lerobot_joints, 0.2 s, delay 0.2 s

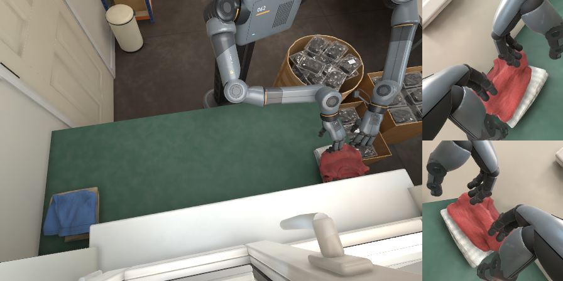R joints 52 19 -59 86 17 -75 61, 638 55 105, 8 -4 -100, 98 16 7, 52, tips 17 13 124, 27 81 125, 6 81 125, -16 81 121. L joints 91 60 -122 80 -25 12 129, 672 169 108, 9 -2 -100, -78 62 -9, 52, tips 16 -13 123, 27 -81 125, 6 -81 125, -16 -81 121. Torso joints 642. Base. Camera 743 -566 974, -34 17 -93, 42 91 1
{"right_j1.pos": 51.6, "right_j2.pos": 19.2, "right_j3.pos": -59.5, "right_j4.pos": 86.5, "right_j5.pos": 17.0, "right_j6.pos": -74.7, "right_j7.pos": 60.7, "right_grip.pos": 54, "right_thumb_x.pos": 16.7, "right_thumb_y.pos": 12.6, "right_thumb_z.pos": 123.9, "right_index_x.pos": 26.6, "right_index_y.pos": 80.6, "right_index_z.pos": 124.9, "right_middle_x.pos": 5.6, "right_middle_y.pos": 80.8, "right_middle_z.pos": 124.6, "right_ring_x.pos": -15.6, "right_ring_y.pos": 81.0, "right_ring_z.pos": 121.4, "left_j1.pos": 90.7, "left_j2.pos": 60.4, "left_j3.pos": -121.5, "left_j4.pos": 79.7, "left_j5.pos": -25.3, "left_j6.pos": 12.4, "left_j7.pos": 128.7, "left_grip.pos": 54, "left_thumb_x.pos": 16.5, "left_thumb_y.pos": -12.7, "left_thumb_z.pos": 123.4, "left_index_x.pos": 26.6, "left_index_y.pos": -80.6, "left_index_z.pos": 124.8, "left_middle_x.pos": 5.6, "left_middle_y.pos": -80.9, "left_middle_z.pos": 124.6, "left_ring_x.pos": -15.7, "left_ring_y.pos": -81.4, "left_ring_z.pos": 120.9, "t1.pos": 642.4, "forward.pos": 0.0, "left.pos": 0.0, "turn_left.pos": 0.0}

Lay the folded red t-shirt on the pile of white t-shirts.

{"right_j1.pos": 52.9, "right_j2.pos": 19.0, "right_j3.pos": -58.5, "right_j4.pos": 83.9, "right_j5.pos": 19.4, "right_j6.pos": -72.9, "right_j7.pos": 58.2, "right_grip.pos": 54, "right_thumb_x.pos": 16.8, "right_thumb_y.pos": 12.3, "right_thumb_z.pos": 123.9, "right_index_x.pos": 26.6, "right_index_y.pos": 80.9, "right_index_z.pos": 124.9, "right_middle_x.pos": 5.6, "right_middle_y.pos": 80.8, "right_middle_z.pos": 124.7, "right_ring_x.pos": -16.0, "right_ring_y.pos": 80.8, "right_ring_z.pos": 121.4, "left_j1.pos": 90.4, "left_j2.pos": 57.9, "left_j3.pos": -120.8, "left_j4.pos": 75.4, "left_j5.pos": -23.9, "left_j6.pos": 15.6, "left_j7.pos": 127.9, "left_grip.pos": 54, "left_thumb_x.pos": 16.4, "left_thumb_y.pos": -12.8, "left_thumb_z.pos": 123.5, "left_index_x.pos": 26.4, "left_index_y.pos": -80.9, "left_index_z.pos": 124.8, "left_middle_x.pos": 5.6, "left_middle_y.pos": -80.9, "left_middle_z.pos": 124.6, "left_ring_x.pos": -16.0, "left_ring_y.pos": -81.4, "left_ring_z.pos": 120.9, "t1.pos": 642.4, "forward.pos": 0.1, "left.pos": 0.0, "turn_left.pos": 0.0}
